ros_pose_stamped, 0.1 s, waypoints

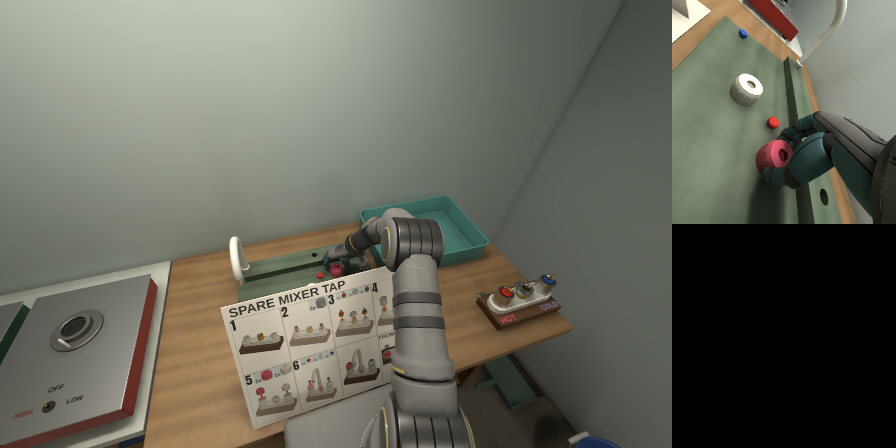R 561 -39 32, 0 0 -100, 54 84 0, 34, tips 13 15 104, 20 61 105, 5 62 105. Base. Camera 19 133 759, 70 -22 -68, -30 -95 0
pose: {position: {x: 0.5607, y: -0.0386, z: 0.0320}, orientation: {x: -0.281, y: -0.960, z: -0.001, w: 0.001}}
gripper: {position: 0.0342}
thumb: {thumb_x: 0.0133, thumb_y: 0.0148, thumb_z: 0.1044}
index: {index_x: 0.0200, index_y: 0.0613, index_z: 0.1054}
middle: {middle_x: 0.0049, middle_y: 0.0621, middle_z: 0.1053}
base: {forward: 0.0000, left: 0.0000, turn_left: 0.000}

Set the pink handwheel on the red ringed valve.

pose: {position: {x: 0.5606, y: -0.0387, z: 0.0326}, orientation: {x: -0.281, y: -0.960, z: -0.001, w: 0.001}}
gripper: {position: 0.0192}
thumb: {thumb_x: 0.0141, thumb_y: 0.0372, thumb_z: 0.0985}
index: {index_x: 0.0191, index_y: 0.0492, index_z: 0.1024}
middle: {middle_x: 0.0052, middle_y: 0.0500, middle_z: 0.1013}
base: {forward: 0.0002, left: 0.0008, turn_left: 0.000}
